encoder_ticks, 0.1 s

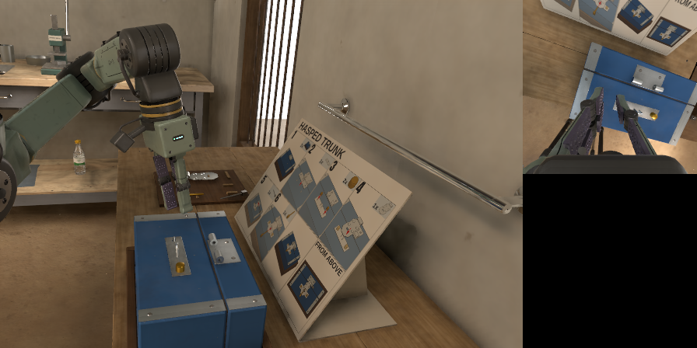R joints -67 105 54 134 -116 -100 -92, 546 -26 987, 20 -2 -98, 31 -95 8, 21. Torso joints 591. Base. Camera 463 -650 1298, 31 87 -38, 95 -30 10
1282,3237,2661,3567,733,912,1000,21,591,0,0,2048

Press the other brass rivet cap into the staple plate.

1160,3230,2650,3599,779,933,1174,21,592,0,0,2048
